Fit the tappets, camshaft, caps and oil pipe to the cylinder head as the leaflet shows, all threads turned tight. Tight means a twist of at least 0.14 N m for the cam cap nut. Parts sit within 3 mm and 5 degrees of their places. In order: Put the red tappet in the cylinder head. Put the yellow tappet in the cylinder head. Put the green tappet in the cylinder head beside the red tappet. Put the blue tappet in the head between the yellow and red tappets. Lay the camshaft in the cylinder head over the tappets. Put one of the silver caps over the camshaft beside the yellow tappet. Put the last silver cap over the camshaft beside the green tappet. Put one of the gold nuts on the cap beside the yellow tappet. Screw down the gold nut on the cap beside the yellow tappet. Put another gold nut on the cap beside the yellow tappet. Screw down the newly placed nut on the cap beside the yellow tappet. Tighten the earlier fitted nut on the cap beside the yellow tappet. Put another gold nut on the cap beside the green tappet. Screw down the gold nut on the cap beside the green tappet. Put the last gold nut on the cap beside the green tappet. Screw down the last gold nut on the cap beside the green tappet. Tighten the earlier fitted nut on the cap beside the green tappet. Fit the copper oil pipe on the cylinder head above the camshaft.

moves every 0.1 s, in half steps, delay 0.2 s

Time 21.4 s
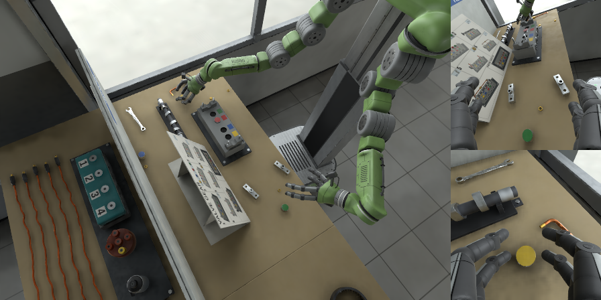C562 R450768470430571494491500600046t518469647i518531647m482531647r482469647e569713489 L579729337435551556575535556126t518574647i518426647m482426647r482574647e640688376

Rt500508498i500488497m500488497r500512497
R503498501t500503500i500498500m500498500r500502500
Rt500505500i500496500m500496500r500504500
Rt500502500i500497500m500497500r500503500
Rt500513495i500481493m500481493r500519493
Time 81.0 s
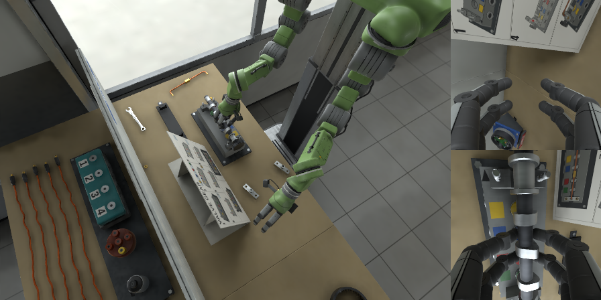C562 R506746413479597488416476451014t519485645i518515645m482515645r482485645e563706481 L540727298454575452556566550040t518528647i518472647m482473647r482528646e610701391

R505494502495500507500
R505494502496500509500
R505494502496500509500
R504492503496500506500
hold
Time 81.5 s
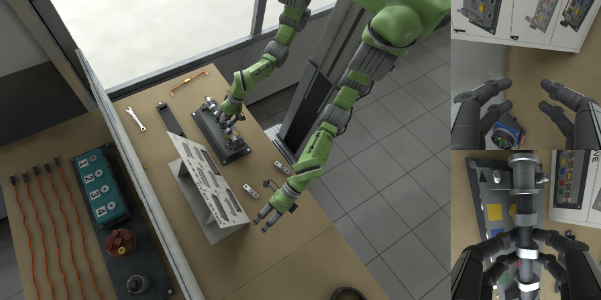C562 R506746413472595484418468452014t519485645i518515645m482515645r482485645e566708485 L540727298454575452556567550040t518528647i518472647m482473647r482528646e610701391

R503492501
hold
hold
hold
R504498503498500501500
R504504503496500502500
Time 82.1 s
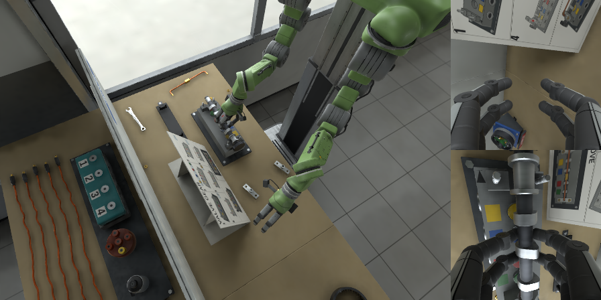C562 R506746413470594483419466453014t519485645i518515645m482515645r482485645e566709485 L540727298454575452556566550040t518528647i518472647m482473647r482528646e610701391

R504506503496498502500
R503504501496498502500
R502504504
R500502504
hold
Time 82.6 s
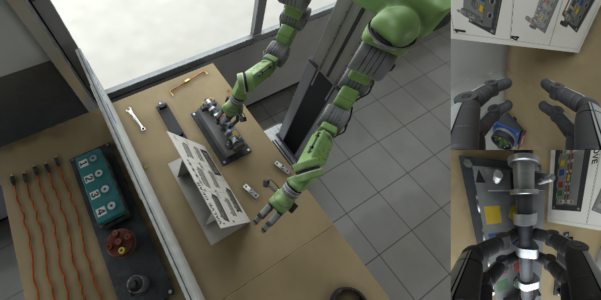C562 R506749413469593481420464453014t519485645i518515645m482515645r482485645e567710487 L540727298454575452556567549040t518528647i518472647m482473647r482528646e610701391

hold
R504492500
R506494499
R506494499
hold
R502496504
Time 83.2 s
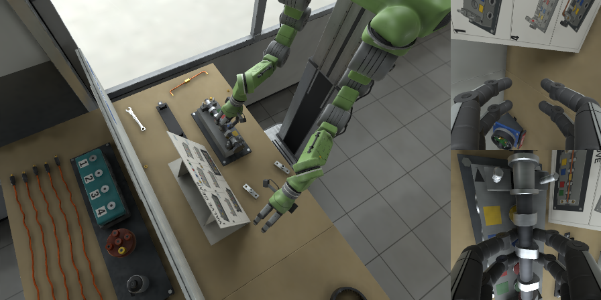C562 R506750412469593481420464453014t519485645i518515645m482515645r482485645e567710487 L540727298454575452556567549040t518528647i518472647m482473647r482528646e610701391

R502500504
R502504504
R502506504
R504502503
R504496504
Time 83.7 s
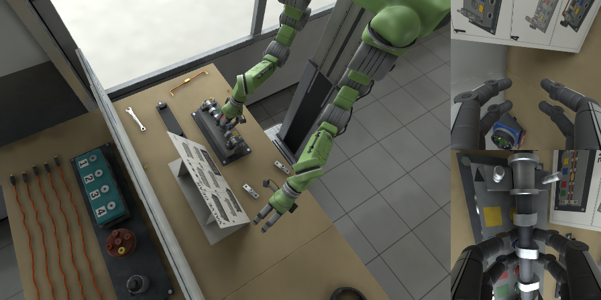C562 R506752412469593481420464453014t519485645i518515645m482515645r482485645e567711487 L540727298454575452556567549040t518528647i518472647m482473647r482528646e610701391

hold
hold
hold
R501502502t500512495i500484493m500484493r500517493
Rt500499500i500499500m500499500r500501500
Ri500501500m500501500r500499500
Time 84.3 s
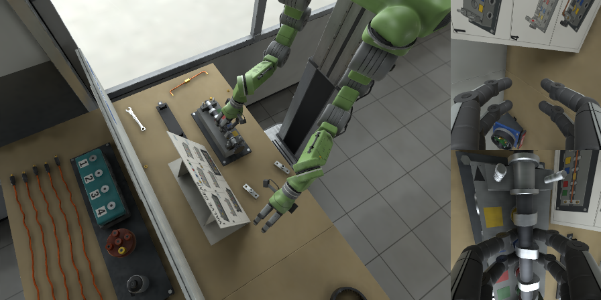C562 R506753413469593481420464453014t519485645i518515645m482515645r482485645e568711487 L540727298454575452556567550040t518528647i518472647m482473647r482528646e610701391

Rt500498500i500501500m500501500r500499500
Rt500498500i500501500m500501500r500498500
R502502504t500497500i500501500m500501500r500497500
Rt500494500i500507500m500507500r500491501
Rt500494501i500509501m500509501r500488502
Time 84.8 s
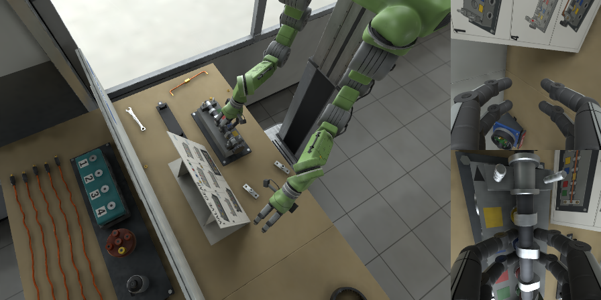C562 R506753412469593481420464453020t519482645i518518645m482518646r482483645e567711487 L541727298454575452556567549040t518528647i518472647m482473647r482528646e610701391

Rt500495501i500507501r500487502
Ri500503501m500503501r500494501
Rr500499500
Rt500499500r500502500
hold
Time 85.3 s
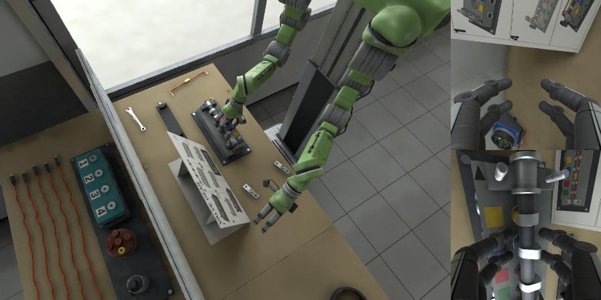C562 R507753413469593481420464453035t519475646i518526646m482526647r482472647e568711487 L541727298454575452556567549040t518528647i518472647m482473647r482528646e610701391

hold
R500498500504500491500
R498498501509500482500
R497496499514502475500
R497496499515502472500
R495496498517500471500
R496496500517500471500
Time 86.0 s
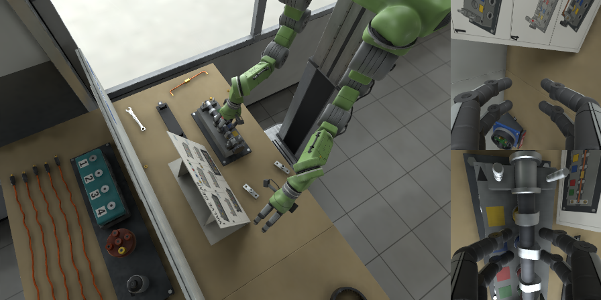C562 R507753412482598489415478451036t519474646i518526647m482526647r482474647e561707480 L541727298454574452556567549040t518528647i518472647m482473647r482528646e610701391

R498496501517500471500
R498496501516500470500
R496496500516500470500
R496496500517500471500
R498496501515500477500
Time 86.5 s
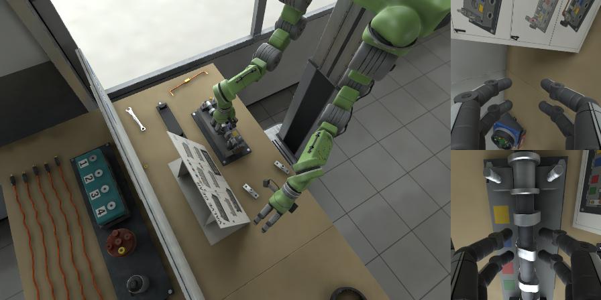C562 R506753412505600502414505450036t519474646i518526647m482526647r482474647e552700470 L541727298454574452556567549040t518528647i518472647m482473647r482528646e610701391

R498498501511500481500
hold
hold
R502498504500500500500
R502498504
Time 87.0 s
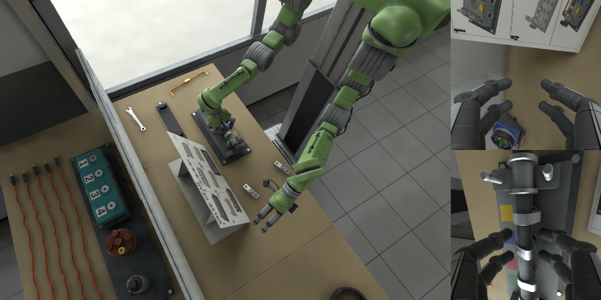C562 R506752412523596514417527452036t519474646i518526647m482526647r482474647e543691461 L540727298454575452556567550040t518528647i518472647m482473647r482528646e610701391

hold
Rt500502500i500497500m500496500r500503500
Rt500505500i500495500m500494500r500505500
Ri500495500r500505500
Rt500505500i500495500m500494500r500505500
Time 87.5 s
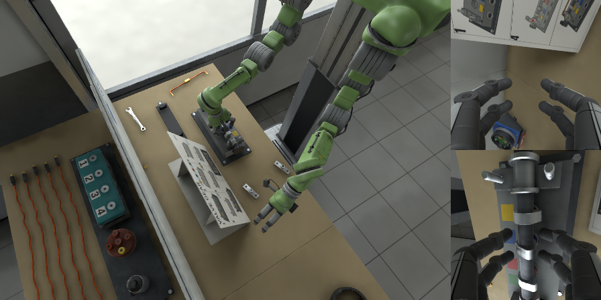C562 R506752412524596514417527452035t519475646i518526647m482525647r482474647e543691461 L541727298454575452556567549040t518528647i518472647m482473647r482528646e610701391

Rt500505500i500495500m500494500r500505500
Ri500495500m500494500r500505500
Rt500504500i500495500m500494499r500505500
Rt500505500i500495500m500499499r500505500
Rt500501499i500498499m500496498r500502499
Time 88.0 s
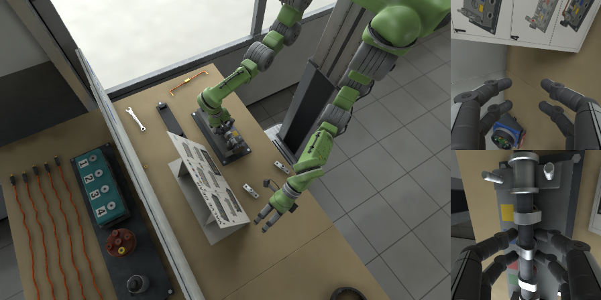C562 R506752412524596514417527452020t519482646i518518647m482517647r482482647e543691461 L541727298454575452556567549040t518528647i518472647m482473647r482528646e610701391

Rt499504498i500493497m500491497r500507497
Rt499508497i500488495m500485495r500512495
Rt500509497i500486495m500484494r500513495
Ri500487495
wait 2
R504498503496500509500
R504498503490500516500
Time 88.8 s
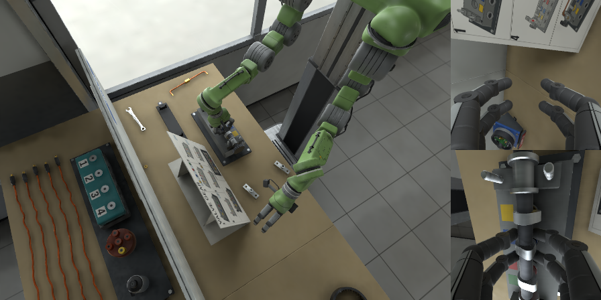C562 R506752412524596514417527452016t519484646i518516646m482516647r482484646e543691461 L541727298454575452556567549040t518528647i518472647m482473647r482528646e610701391

R504498504488502521500
R504498503487502522500
R504498503487500522500
R504498503487500522500
R504500503489500523500
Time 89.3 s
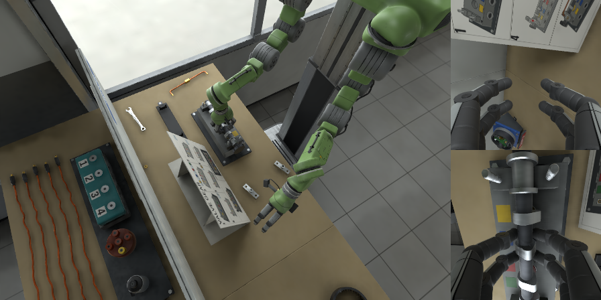C562 R506752413509600505414510451016t519484646i518515646m482515647r482484646e549697467 L541727298454574452556567549040t518528647i518472647m482473647r482528646e610701391

R504500503489500523500
R504498503487500522500e533530535
R504500504487500522500 Le500498500
R504500504487500522500
R502500504488500521500
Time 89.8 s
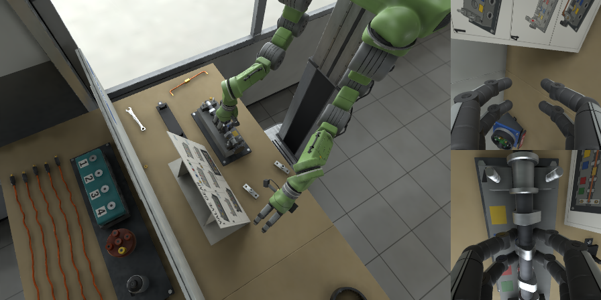C562 R506752412488599493414487451016t519484646i518515646m482515647r482484646e558704476 L541727298454574452556567549040t518528647i518472647m482473647r482528646e610701391

R502500504488500521500
R502500504489500519500t500509496i500489496m500487495
R502498504493500513500
hold
R501498502
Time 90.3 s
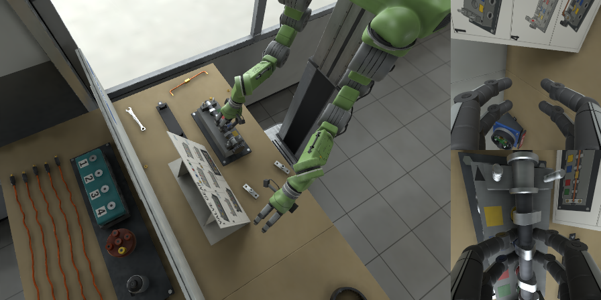C562 R506752413471594483418467453016t519484646i518515646m482515647r482484646e566709485 L541727298454574452556567549040t518528647i518472647m482473647r482528646e610700391

hold
Rt500507498i500491497m500490497r500510497
Rt500502499i500497499m500497499r500504499
Rt500499500i500501500m500501500r500499500
Rt500499500i500501500m500501500r500499500
Rt500499500i500502500m500502500r500498500
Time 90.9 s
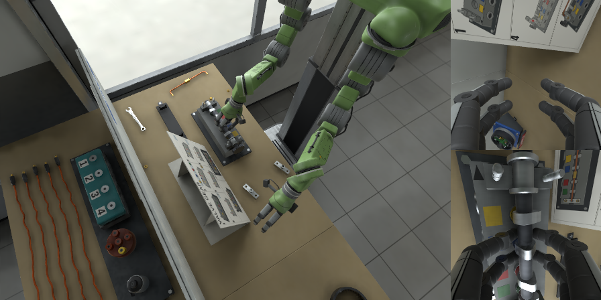C562 R506752413470594483419465453017t519483646i518516646m482516647r482483647e567710486 L541727298454575452556567549040t518528647i518472647m482473647r482528646e610700391

Rt500498500i500503500m500503500
Rt500496500i500505500m500506500r500496500
Rt500496500i500505500
Rt500498500
hold
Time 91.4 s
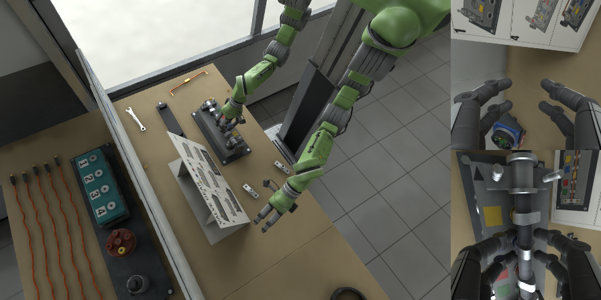C562 R506752413470594483419466453027t519478647i518521646m482521647r482478647e567710486 L541727298454575452556567549040t518528647i518472647m482473647r482528646e610700391

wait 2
R501500502506500490500
R498500501512500479500
R495498498515500472500
R495498498516500470500
R497498499518500469500
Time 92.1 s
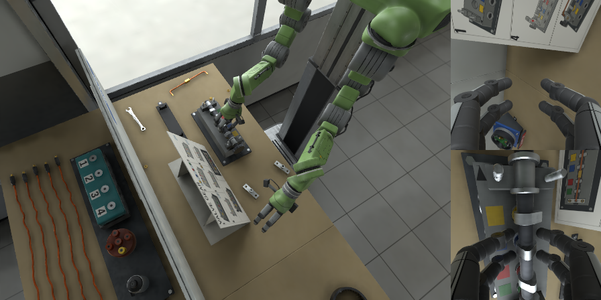C562 R506752413477596487417473452029t519477647i518523646m482523647r482477647e564708483 L541727298454574452556567549040t518528647i518472647m482473647r482528646e610700391

R498498501519500466500e449468447
R498498501517500467500
R496498500518500469500
R496498500515500472500
R498498501512500479500
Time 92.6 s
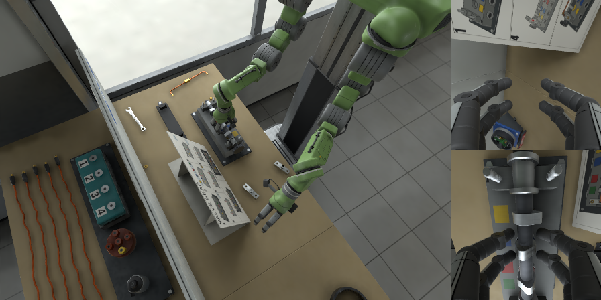C562 R506752413505600503414505450029t519477647i518523646m482523647r482477647e552700470 L541727298454575452556567549040t518528647i518472647m482473647r482528646e610700391

R501500502507500487500
hold
hold
R502498504
Rt500503500i500498500m500496500r500504500
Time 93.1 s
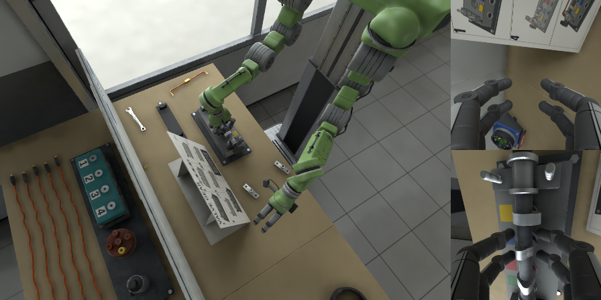C562 R506752412521597512416524451029t519477647i518523646m482523647r482477647e544693463 L541727298454575452556567550040t518528647i518472647m482473647r482528646e610700391

Rt500505500i500496500m500494500r500506500
Rt500505500i500496500
Rt500505500i500496501m500494500r500506500
Rt500505500i500496501m500494500r500506500
Rt499500500i500495500m500494500r500501499
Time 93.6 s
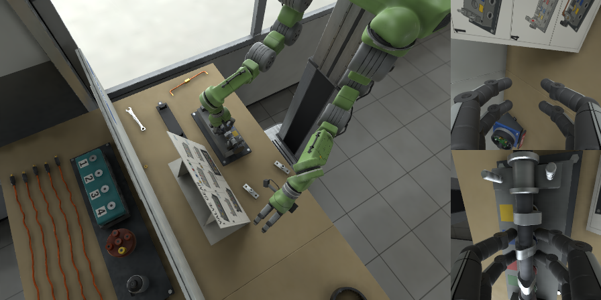C562 R506752412520597512416524451022t519482647i518520646m482518647r482482647e544693463 L541727298454575452556567549040t518528647i518472647m482473647r482528646e610700391

Rt500500499i500494499m500499499
Rt500504499m500494498r500506498
Rt500509498i500492497m500490496r500512497
Rt500512496i500488495m500485494r500517494
Ri500487495m500484494r500517494
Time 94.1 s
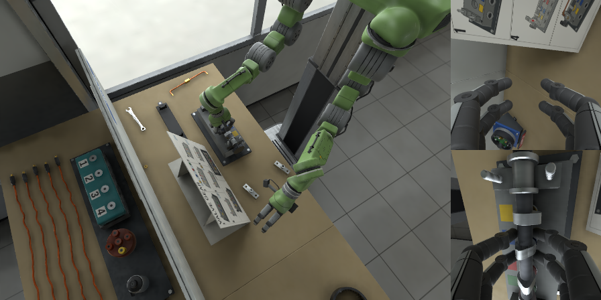C562 R506752412520597512416524451018t519482647i518516647m482516647r482482647e544693463 L541727298454575452556567550040t518528647i518472647m482473647r482528646e610700391

hold
Rt500510496i500486494
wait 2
R502496504495502507500
R502496504490502516500
R504496503488500521500
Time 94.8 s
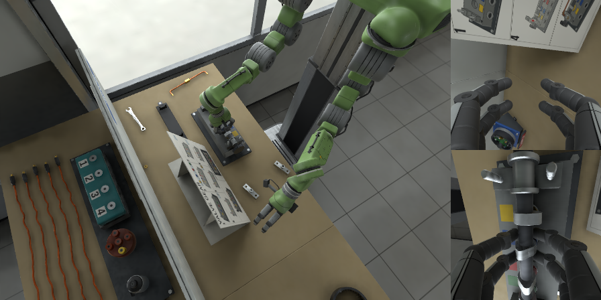C562 R506752413520597512416523451015t518484647i518516647m482515647r482484647e544693463 L541727298454575452556567550040t518528647i518472647m482473647r482528646e610700391

R504496504488500521500
R504498503488500521500
R504498503488500521500
R504498503487500520500
R504498503487500520500
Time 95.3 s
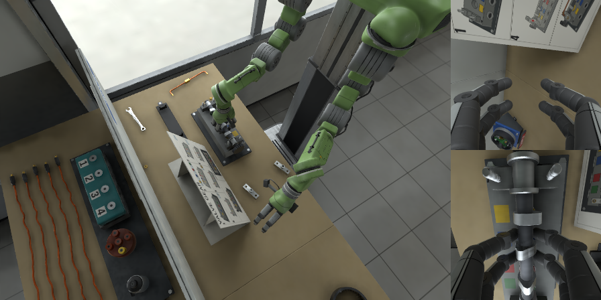C562 R506752413502600502413502450015t518484647i518516647m482516647r482485647e552700470 L541727298454575452556567549040t518528647i518472647m482473647r482528646e610700391

R504498503488500521500
R504498504488500521500
R504498504488500521500
R504498503488500521500
R504498503487500520500
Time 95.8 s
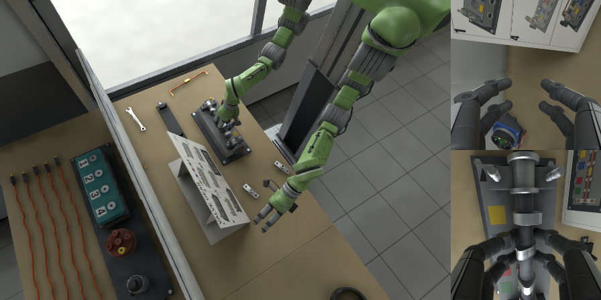C562 R506752413484598491415481451015t518485647i518516647m482516647r482485647e561706479 L541727298454575452556567550040t518528647i518472647m482473647r482528646e610700391

R504498503488500517500
R502498504494500510500
hold
hold
Rt500508497i500490496m500488495r500512496
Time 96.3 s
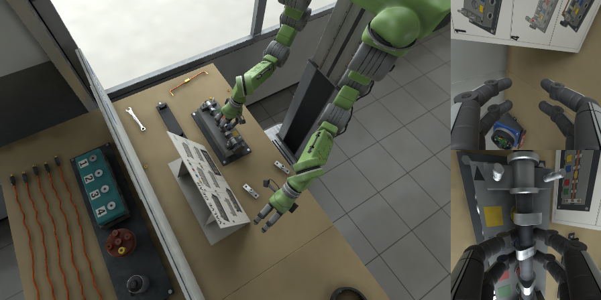C562 R506752413470594483418466453015t518484647i518516647m482515647r482485647e567710486 L541727298454574452556567549040t518528647i518472647m482473647r482528646e610700391

Rt500503499i500496499m500496499r500504499
Rt500499500i500501500m500501500r500499500
Rt500499500i500501500m500501500r500499500
Rt500498500i500502500m500502500r500498500
Rt500498500i500502500m500502500r500498500
Rt500495499i500505499m500506499r500494499
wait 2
Ri500502500
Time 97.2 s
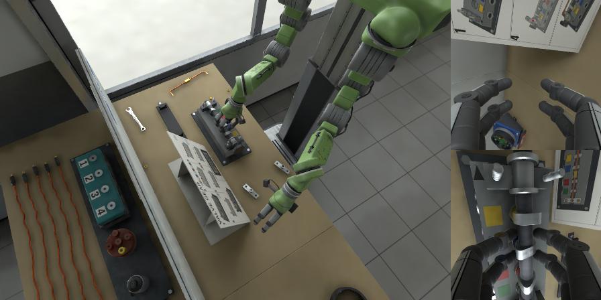C562 R506752413471594483418466453023t518480647i518519647m482519647r482481647e567710486 L541727298454575452556567549040t518528647i518472647m482473647r482528646e610700391

hold
hold
R507482505t500494500i500507500m500506500r500495500 L518498500499500498500
R513464507t500488500i500512500m500511500r500489500 L539498498496498497500
R516448510t500484500i500517500m500516500r500484500e504492503 L563498496496498496500
R520440504498502501500t500482500i500518500m500518500r500482500e500492496 L577498493496498496500
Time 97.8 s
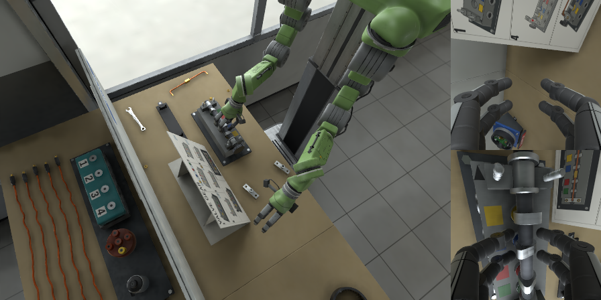C562 R507751413471594483418466453032t518476646i518524646m482524647r482476647e567709486 L542727298454575452556566549040t518528647i518472647m482473647r482528646e610700391

R528440475491516500500t500482500i500519500m500519500r500481500 L588498492495496494500
R535448440483532497500t500485500i500516500m500516500r500484500 L594498491494496492500
R540466413477544494500 L589500491494496492500
R541480399472548494500 L578500490495496494500
R543492394470548493500 L559500493
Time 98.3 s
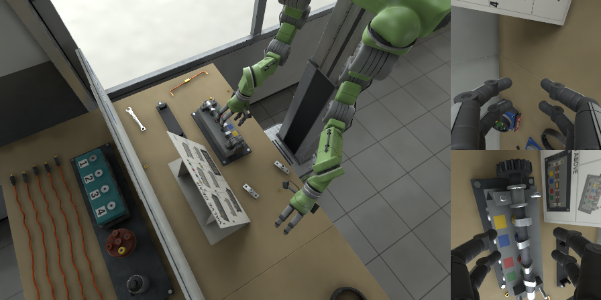C562 R513737408469593481414464465083t518450647i518549647m482549647r482451647e566706484 L562727296459574447558566548040t518528647i518472647m482473647r482528646e616702397

R544498395469548491500 L541498497498498496500
R543506398468548489500 L522498500
R542512396468548489500
R543524398468546489500
R541532399468546489500
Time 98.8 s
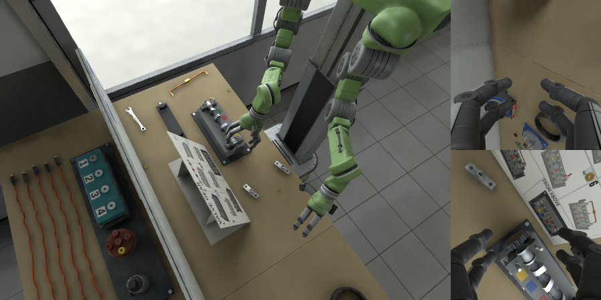C562 R525736378465589471407469518092t518446646i518554647m482554647r482446647e565702466 L576727294463575445560565547040t518528647i518472647m482473647r482528646e619702400

R541542402467544487500
R539548407467540487500 L502498504
R534554416470536488500
R529554428472532489500
R517550449481520494500
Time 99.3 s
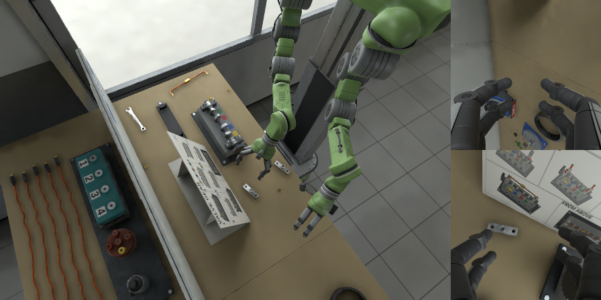C562 R534744355462585464418487556092t518446646i518554647m482554647r482446647e567701454 L575727294463575444560565547040t518528647i518472647m482473647r482528646e619702400

R505542473489510496500
R498526492
hold
hold
hold
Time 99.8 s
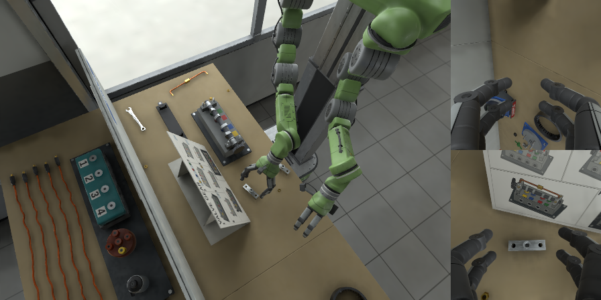C562 R538756342460582460429500570092t518446646i518554647m482554647r482446647e569700445 L576727294463575445560565547040t518528647i518472647m482473647r482528646e619702400

hold
hold
R494520496
R489540492
R487554491
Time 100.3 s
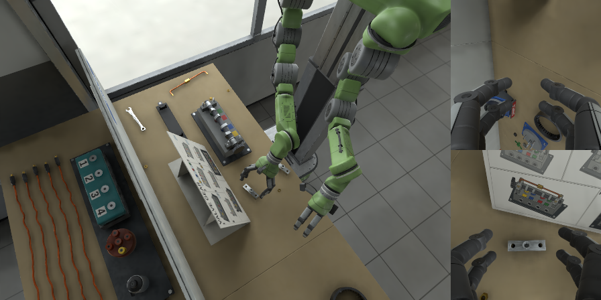C562 R538756342460582459428500570092t518446646i518554647m482554647r482446647e569700445 L576727294463575445560565547040t518528647i518472647m482473647r482528646e619702400

R487554491
R490546494
R494528496
R498512501
hold
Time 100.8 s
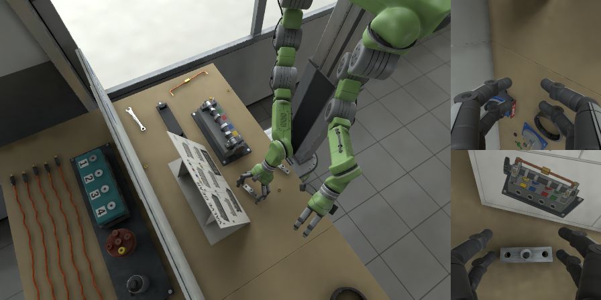C562 R535769339460582459428500570092t518446646i518554647m482554647r482446647e567700440 L576727294463575445560565547040t518528647i518472647m482473647r482528646e619702400

hold
R501498502
Rt500507500i500497500m500498500r500502500
Rt500509500i500495500m500493500r500507500
Rt500507500i500495500m500490500r500510500
Rt500501500i500495500m500496500r500504500
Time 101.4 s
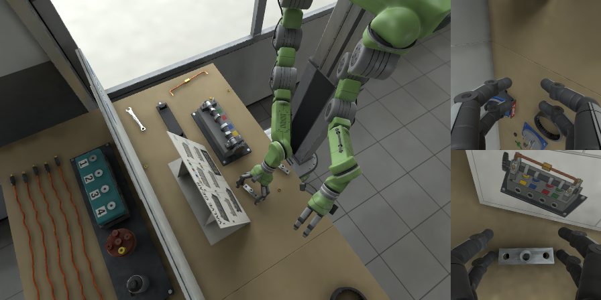C562 R535770339460582459428500570087t518449647i518553647m482553647r482447647e567700440 L576727294463575444560565547040t518528647i518472647m482473647r482528646e619702400

Ri500495500m500496500r500504500
Rt500499500i500495500m500501500r500499500
Rt500502500
Rt500499500i500499500m500500499r500500499
Rt500506500i500490499m500489499r500511499
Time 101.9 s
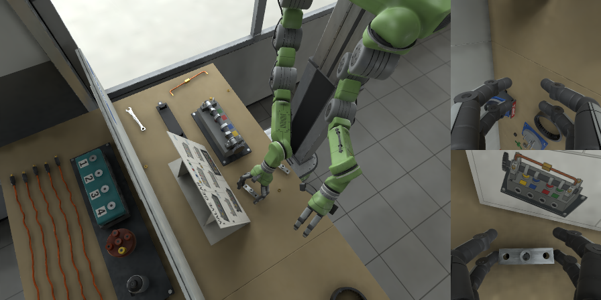C562 R535770339460582459428500570076t518453647i518545646m482548647r482452647e567700440 L576727294463575445560565547040t518528647i518472647m482473647r482528646e619702400

Rt500515499i500476497m500475497r500525497
Rt500523497i500467493m500465494r500535494
Rt500497500i500508501m500498500r500502500
hold
hold
Rm500497500r500503500
